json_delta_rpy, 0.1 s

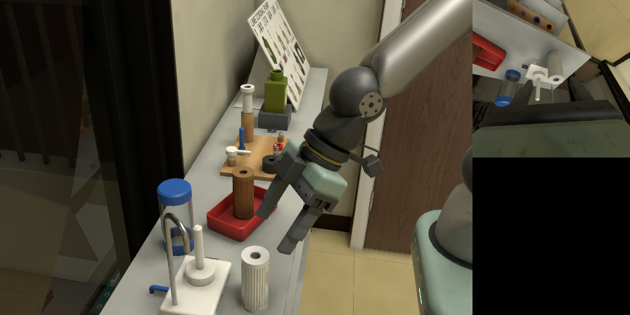R 389 219 134, 43 26 -86, -53 85 -1, 75. Camera 317 754 559, 21 -84 -49, -97 -23 -1

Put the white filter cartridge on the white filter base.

{"arm": {"position": {"x": 0.1, "y": 1.1, "z": -0.9}}}
